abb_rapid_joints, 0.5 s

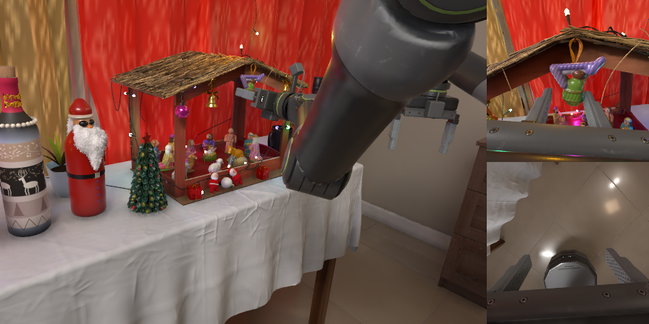R joints 62 -9 50 3 -109 21, 656 -30 952, 0 0 -100, 0 -100 0, 110. L joints 41 8 59 104 51 69, 774 384 1026, 70 71 3, 70 -68 -21, 46. Torso joints 745. Camera -167 355 1170, 94 3 -33, 5 -100 7
T_ROB_R: MoveAbsJ [61.7,-9.0,50.2,2.6,-108.7,21.3], vmax, fine, tool0;
T_ROB_R: g_MoveTo 110.0;
T_ROB_L: MoveAbsJ [41.0,8.1,58.8,103.9,51.3,68.6], vmax, fine, tool0;
T_ROB_L: g_MoveTo 46.1;
Set_torso [745.3];

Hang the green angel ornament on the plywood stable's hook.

T_ROB_R: MoveAbsJ [61.7,-9.0,50.3,2.6,-108.7,21.3], vmax, fine, tool0;
T_ROB_L: MoveAbsJ [34.4,2.4,71.8,102.9,54.3,61.0], vmax, fine, tool0;
